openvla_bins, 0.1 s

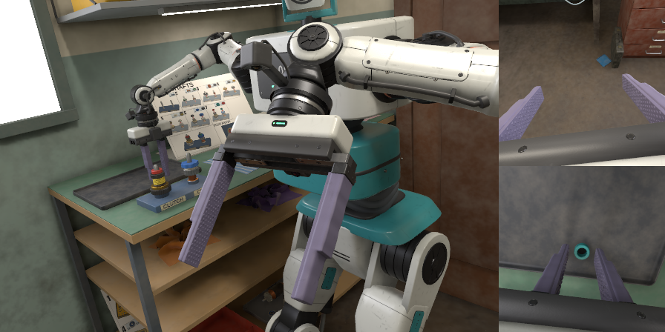R -292 27 1313, 13 94 31, 73 -31 61, 41. L -7 101 396, -33 89 -31, -80 -9 60, 128. Base. Camera 429, -14 -94 -31

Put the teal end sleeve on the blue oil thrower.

128 130 129 128 128 128 82 128 128 128 128 128 128 255 128 128 128
